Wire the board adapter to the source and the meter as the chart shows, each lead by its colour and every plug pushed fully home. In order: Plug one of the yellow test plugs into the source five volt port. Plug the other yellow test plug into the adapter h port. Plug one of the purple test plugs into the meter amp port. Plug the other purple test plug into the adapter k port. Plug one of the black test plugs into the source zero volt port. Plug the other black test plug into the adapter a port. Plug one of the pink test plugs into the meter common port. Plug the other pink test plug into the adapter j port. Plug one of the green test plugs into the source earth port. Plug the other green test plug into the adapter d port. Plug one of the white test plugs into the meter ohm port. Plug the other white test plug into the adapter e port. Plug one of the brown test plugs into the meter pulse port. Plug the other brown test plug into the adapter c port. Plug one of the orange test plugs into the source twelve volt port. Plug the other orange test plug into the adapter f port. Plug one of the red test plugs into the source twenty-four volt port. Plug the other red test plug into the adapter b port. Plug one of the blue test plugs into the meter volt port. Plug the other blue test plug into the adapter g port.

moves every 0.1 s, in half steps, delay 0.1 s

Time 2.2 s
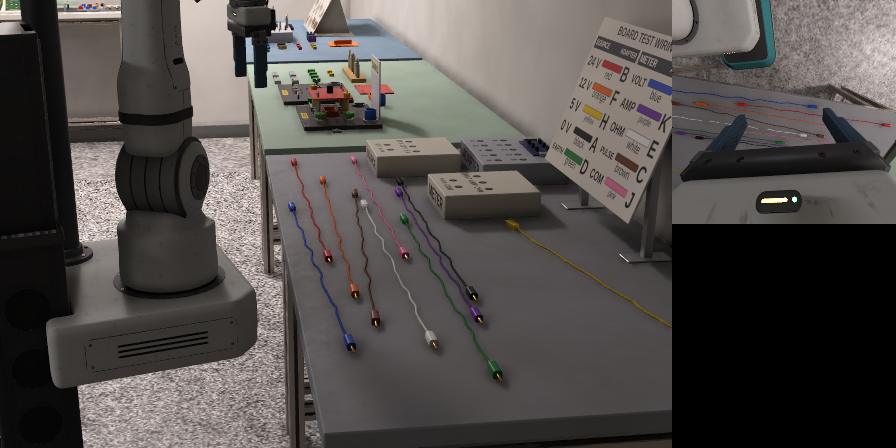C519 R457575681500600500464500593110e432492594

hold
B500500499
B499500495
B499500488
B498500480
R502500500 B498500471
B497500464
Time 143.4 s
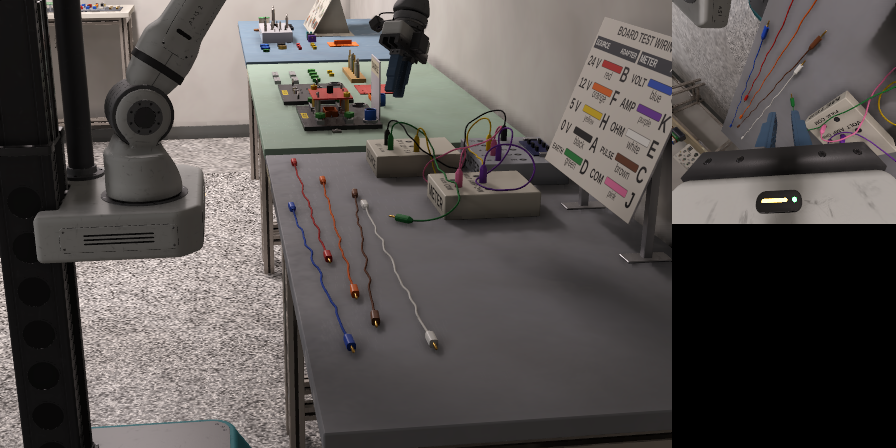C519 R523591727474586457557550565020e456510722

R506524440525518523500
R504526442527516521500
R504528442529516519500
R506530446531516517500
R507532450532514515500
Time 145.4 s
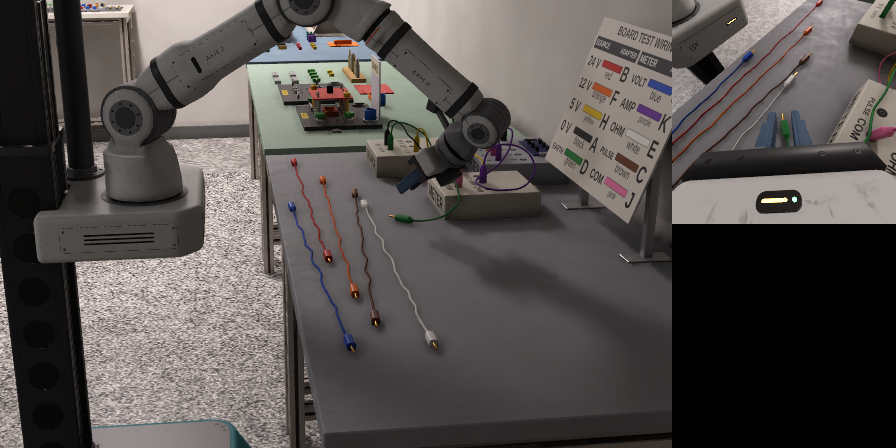C519 R527628696445564553569500572020e484538683

R498520500
R496542502
R498556502
R498558502500502500500
R498548500
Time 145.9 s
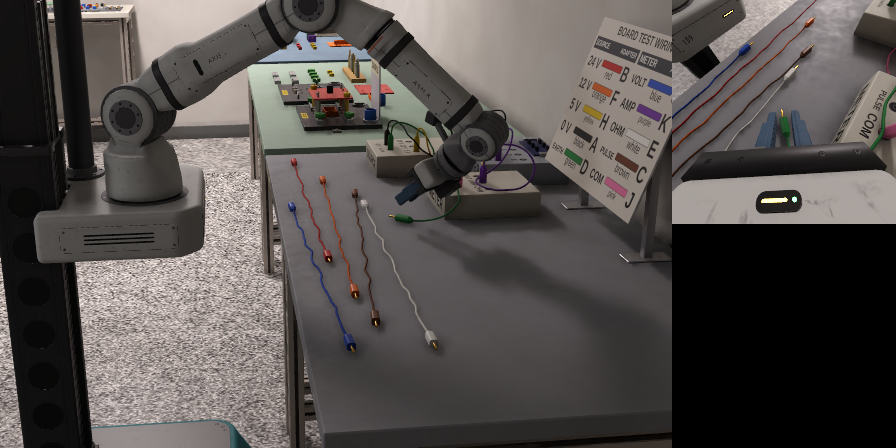C519 R526636696445564553569500572020e487542682

R498534500
R500516500
R500506500
hold
hold
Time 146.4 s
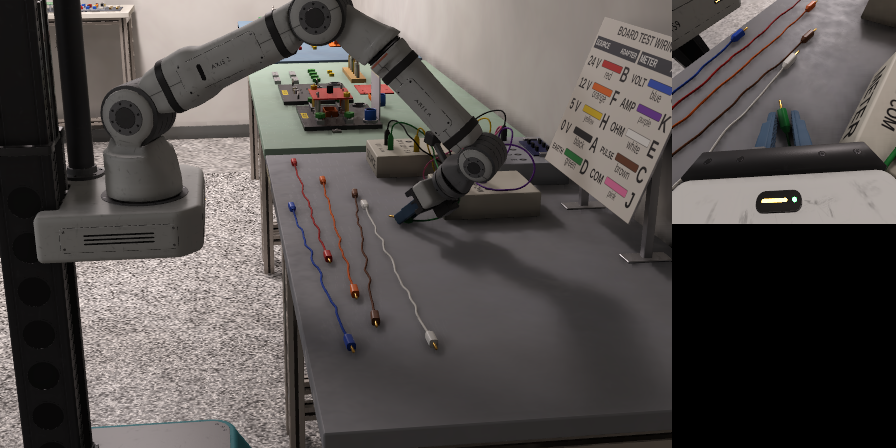C519 R526643696445564554570500572020e489546682

R500498500500500500480
hold
hold
hold
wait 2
R500472498498498496500
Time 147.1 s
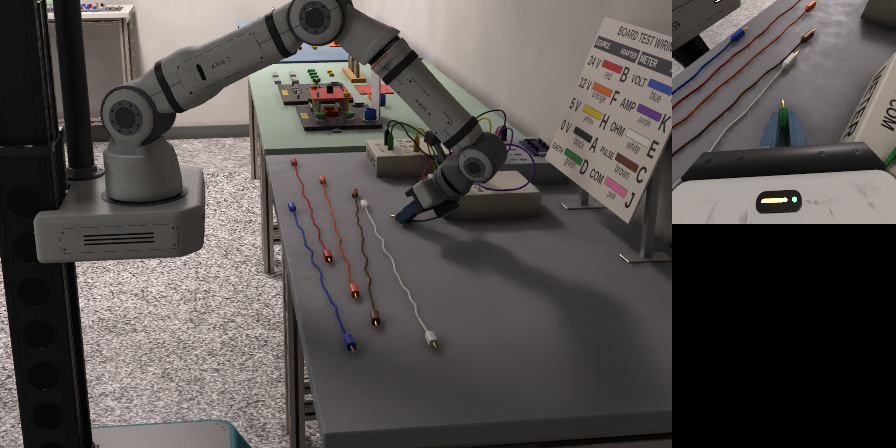C519 R526643696445564554570500572012e489546682

R500440498494496490500
R502412500489494480500
R506400502487492474500
R510396504485490470500
R514396510485490470500
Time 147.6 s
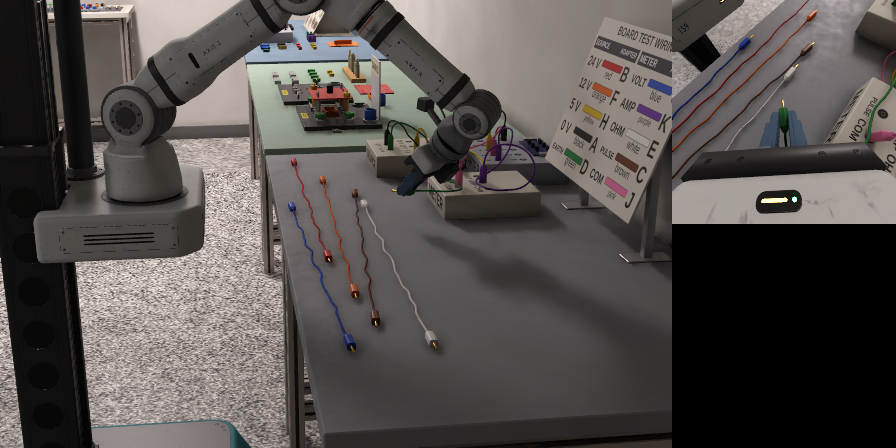C519 R527627696452574547567496574012e480531685

R521396517485490470500
R527400525485490472500
R535406535485490472500
R543412547485490470500
R552424559485490470500
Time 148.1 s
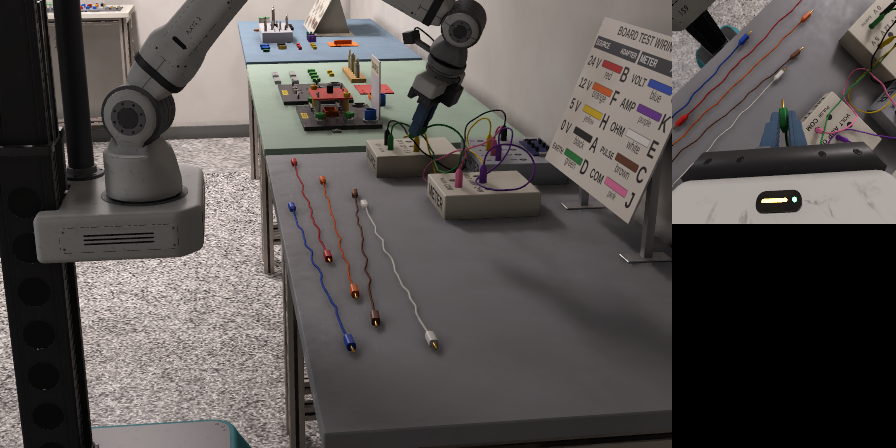C519 R533600702471590532557490581012e464514695

R558438566485490470500
R566454574485490470500
R568468580485490468500
R570482586485492468500
R570492586485492470500
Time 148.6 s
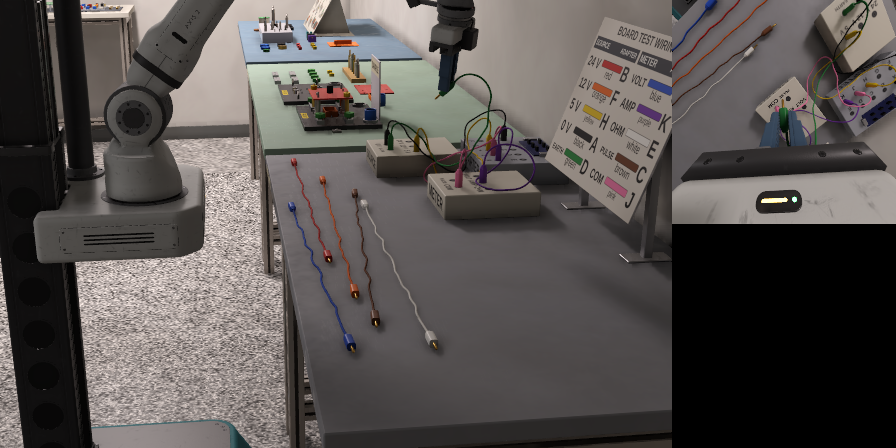C519 R549585720495598517546487588012e460511706

R572502586485490470500
R572508586487490468500
R572514586487490468500
R572518584485490468500
R572526584485490468500
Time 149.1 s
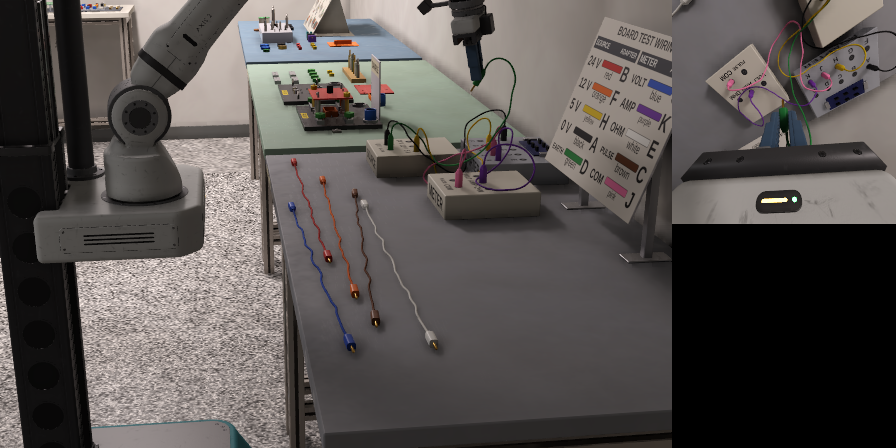C519 R568585743522598504534488593012e466516719

R568534582485490468500
R566544576485490470500
R562556572485490468500
R556572562485490468500
R546582553485492470500
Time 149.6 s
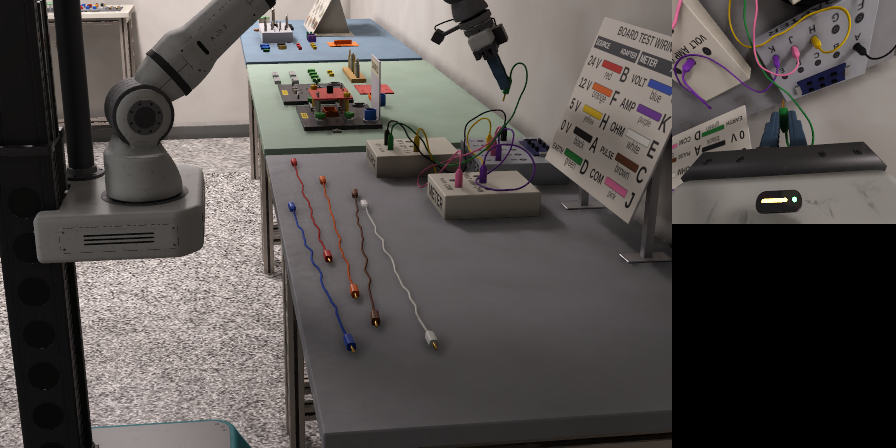C519 R586595765548588495523494597012e473527732

R535592539489494478500
R523598527494496486500
R514584514
R508562508
R502532504
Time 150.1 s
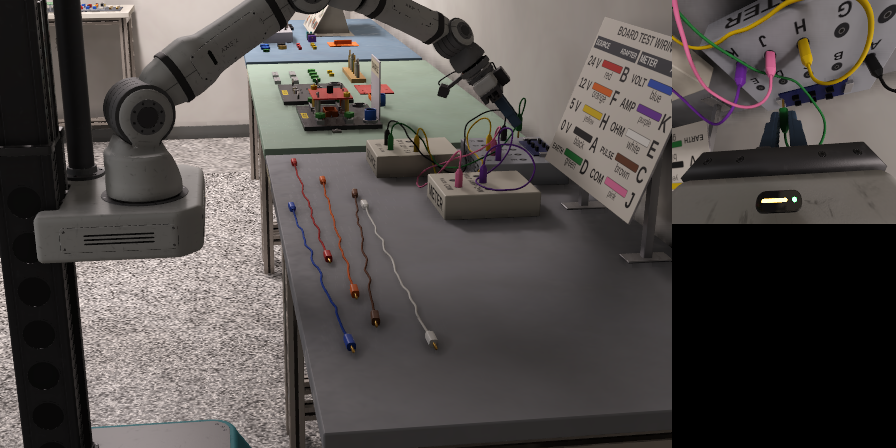C519 R594618775562578490517498598012e480540741

R500512500
hold
hold
hold
hold
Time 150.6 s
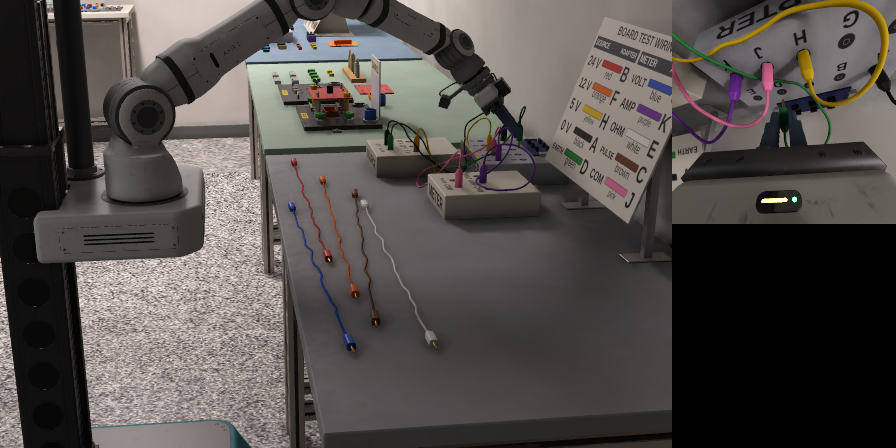C519 R595622776562578491517498598012e481543742

R498506500498498500500
R498512500496498500500
R498514500
R498512500
R498510500
R500510500
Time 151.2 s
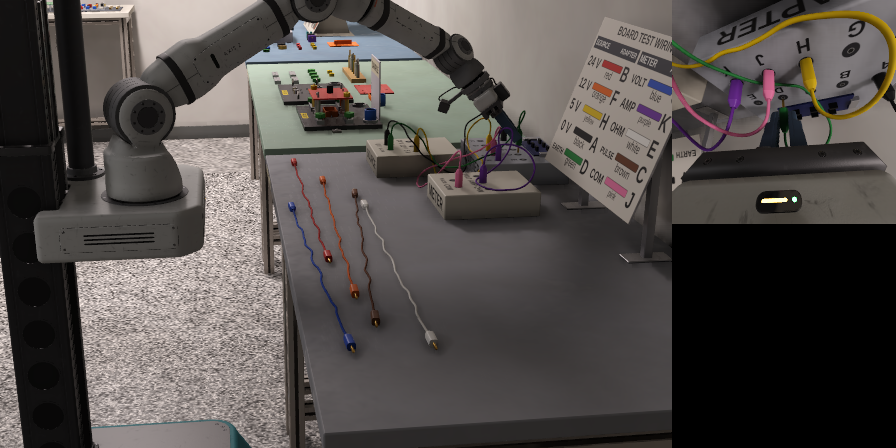C519 R594625775562578490517500599012e481544742

R500510500
R500510500
hold
hold
R500504500500500500500
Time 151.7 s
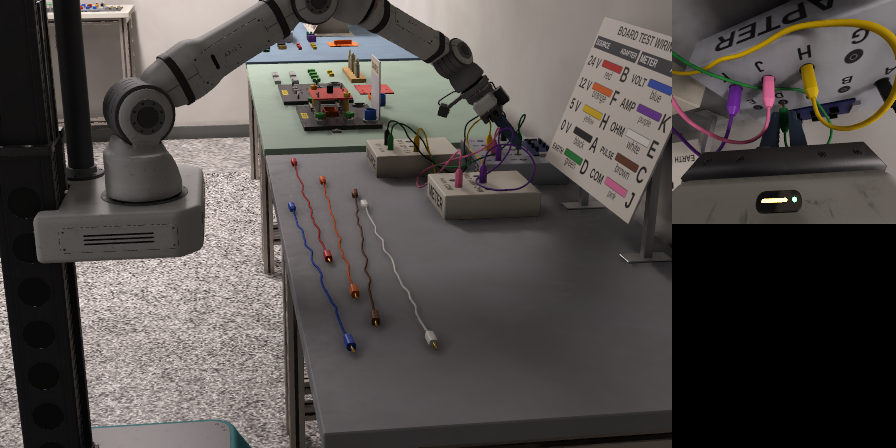C519 R595627776562577490517500599012e482545743

hold
hold
R500512500
R500520500
R500528500
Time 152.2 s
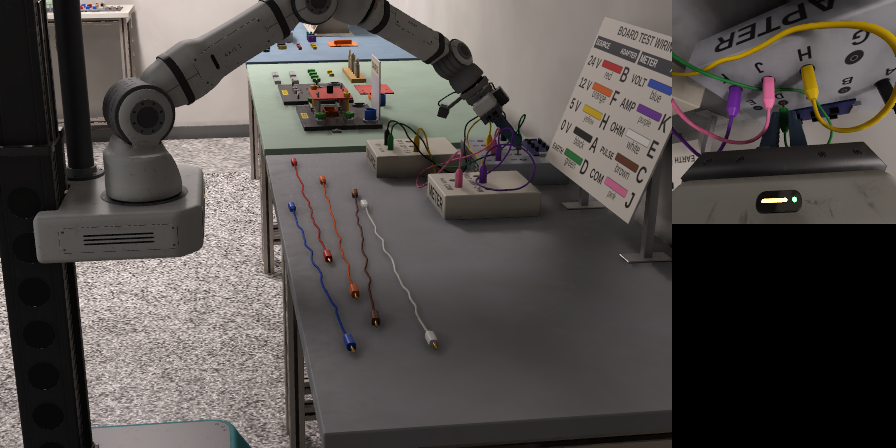C519 R594627776563577490517500599012e482545743

R500528500
R500530500
R500532500
R500530500
hold
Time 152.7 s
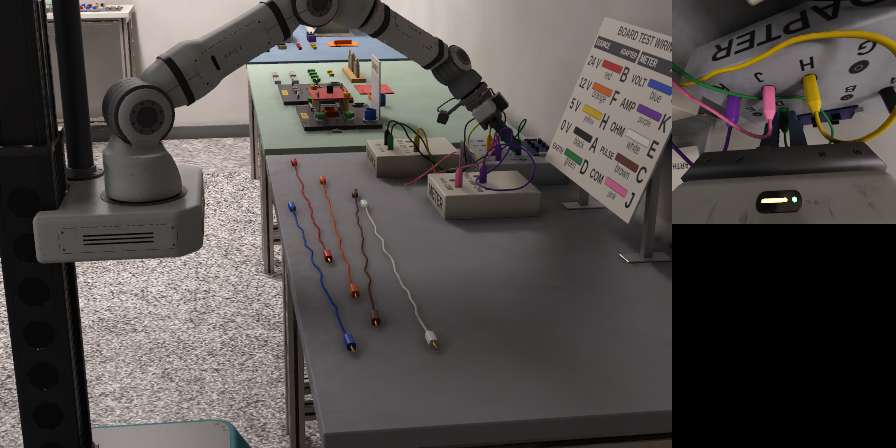C519 R594630776564576490516500599012e482546743

hold
R500514500
R500504500
R500498500
R500496500
R500494500
